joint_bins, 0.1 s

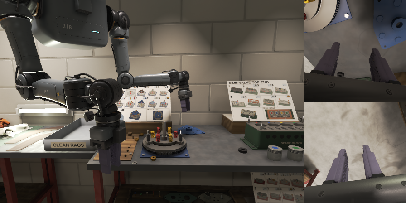R joints 10 -3 -5 83 -23 -94 13, 479 -161 161, -1 0 -100, -27 96 0, 31. L joints 4 -5 45 99 30 -94 -65, 340 510 179, 16 -4 -99, -16 98 -7, 59. Torso joints 672. Base. Camera 855 -409 419, -65 74 -18, 76 65 -2

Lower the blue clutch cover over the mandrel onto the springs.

128 128 128 128 128 128 128 83 132 135 133 113 126 133 129 160 128 128 128 128
